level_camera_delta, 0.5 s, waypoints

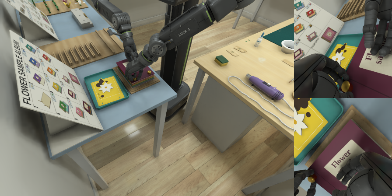R -55 482 629, 49 21 -84, -11 98 18, 18, tips 13 24 104, 20 55 105, 5 54 106, -8 34 56, -18 33 50. L -53 509 545, 1 100 0, 100 -1 -1, 18, tips 12 -24 104, 20 -57 105, 5 -52 105, -8 -34 55, -18 -33 50. Base. Camera 1368, 1 77 64, 100 -1 0

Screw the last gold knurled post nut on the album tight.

R500504500500500500504t500500500i500501500m500508501l500500500 L500500502501467501482t504478493i498511497m499511494r500500497l501500497 B500500500
